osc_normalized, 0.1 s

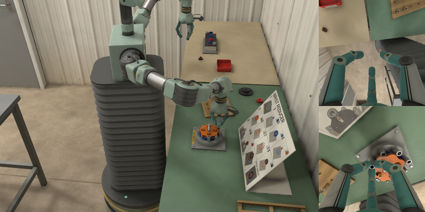R 473 -306 946, 3 1 -100, -96 -29 -3, 9, tips 0 -12 146, 11 6 146, -11 6 146. L 355 251 1196, 0 0 -100, 23 -97 0, 45, tips 0 31 147, 27 -15 147, -27 -15 147. Base. Camera 169 -1532 1965, 0 81 -59, 100 -3 -4

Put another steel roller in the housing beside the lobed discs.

[-0.001, -0.002, -0.013, -0.004, 0.010, 0.000, 1.00, 0.000, 0.000, 0.000, 0.000, 0.000, 0.000, 0.000, 0.000, 0.000, 0.000, 0.000, 0.000, 0.000, 0.000, 0.000, 0.36, 0.000, 0.000, 0.000, 0.000, 0.000, 0.000, 0.000, 0.000, 0.000, 0.000, 0.000, 0.000]
